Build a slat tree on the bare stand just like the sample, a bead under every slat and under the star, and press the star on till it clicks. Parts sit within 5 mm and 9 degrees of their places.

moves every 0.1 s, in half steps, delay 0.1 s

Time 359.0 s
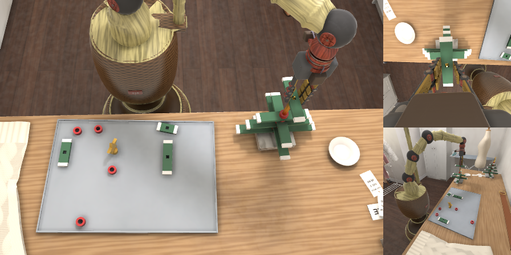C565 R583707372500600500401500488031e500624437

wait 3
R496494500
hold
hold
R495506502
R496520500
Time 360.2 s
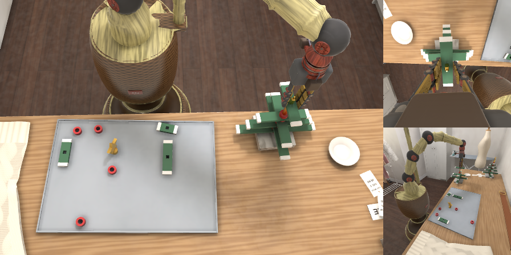C565 R583717372501600500401501488031e501626436

R497554501
R497540501
R497528501
R497520501
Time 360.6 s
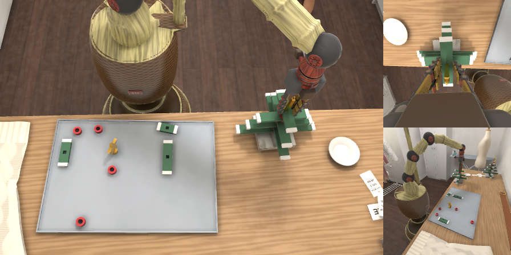C565 R583727372500600500401500489031e502628435

R497510501
hold
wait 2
R496496500500500500512
hold
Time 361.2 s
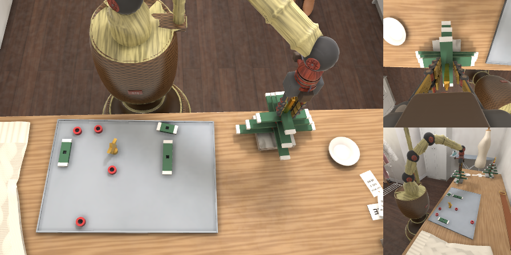C565 R583728372500600500401500489031e503629435

hold
hold
hold
R499496502
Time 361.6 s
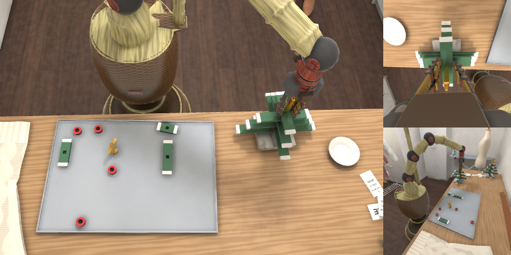C565 R582728372500600500401500489037e503628435

hold
hold
R498488499
R497476492
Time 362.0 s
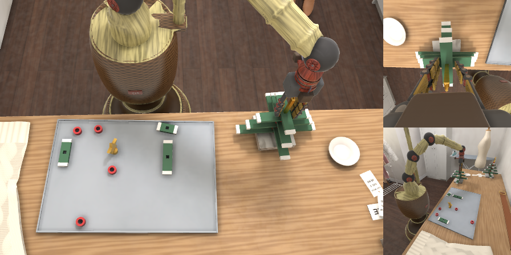C565 R583728372500600500401500489043e503629435

R499468478
R498470460
R485480450
R466486450
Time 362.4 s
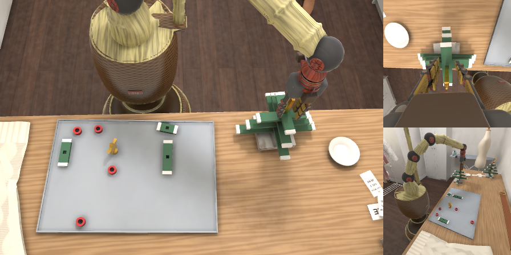C565 R583723366500600500401500488044e503630431

R437494459
R411500469
R394506477
R391508480498502499500
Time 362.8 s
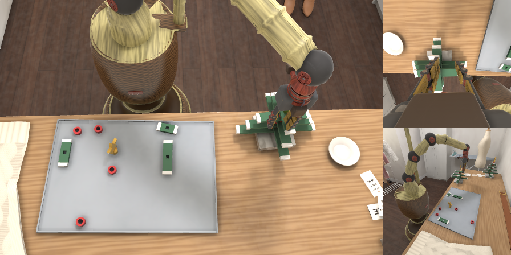C565 R569723357501600500401501488043e494626430

R390512482
R391514484499502502500
R389514483501502503500
R389512483
